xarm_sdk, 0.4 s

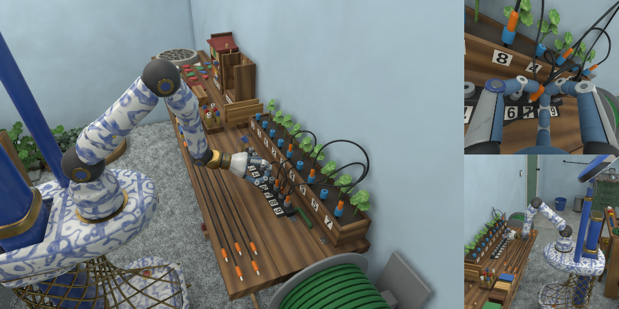R 629 -54 100, 90 -35 -26, -35 -93 7, 6, tips 0 -13 132, 7 8 131, -4 9 131. Base. Camera 278 -726 750, 24 76 -61, 95 -32 -3
arm.set_servo_cartesian([629.5, -53.6, 100.4, 165.7, -74.7, -6.7])
arm.set_gripper_position(37)
arm.move_thumb(0.0, -12.9, 132.0)
arm.move_index(7.3, 8.0, 131.1)
arm.move_middle(-4.2, 8.7, 130.7)
base.move(0.0, 0.0, 0.0)

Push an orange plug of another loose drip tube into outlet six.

arm.set_servo_cartesian([653.3, -42.1, 82.3, 157.0, -87.5, 7.8])
arm.set_gripper_position(120)
arm.move_thumb(0.0, 11.9, 111.2)
arm.move_index(-18.7, -11.0, 100.1)
arm.move_middle(18.8, -10.3, 99.8)
base.move(0.1, -0.1, 0.0)
